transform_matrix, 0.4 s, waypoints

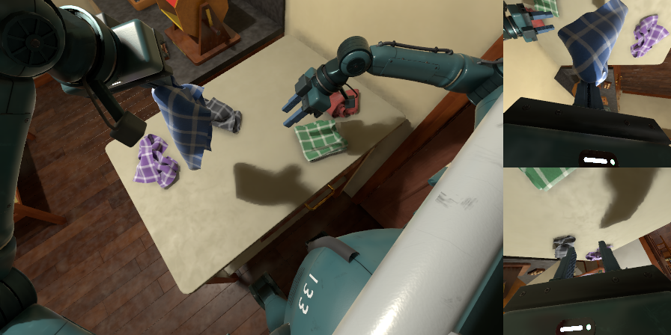R 460 -182 985, 29 55 -78, -83 55 7, 43. L 473 67 1252, 42 -39 -82, 46 87 -18, 3. Base. Camera 153 85 1505, 41 -17 -90, -56 -83 -9
right matrix: -0.469 -0.834 0.290 0.460 -0.634 0.546 0.548 -0.182 -0.615 0.073 -0.785 0.985; gripper: 0.043
left matrix: -0.786 0.455 0.417 0.473 0.300 0.872 -0.386 0.067 -0.540 -0.178 -0.823 1.252; gripper: 0.003
base: 0.000 0.000 0.000

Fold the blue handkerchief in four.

right matrix: -0.379 -0.884 0.274 0.468 -0.610 0.461 0.645 -0.167 -0.696 0.077 -0.713 0.986
left matrix: -0.871 0.274 0.409 0.479 0.102 0.913 -0.394 0.071 -0.481 -0.302 -0.823 1.255; gripper: 0.005
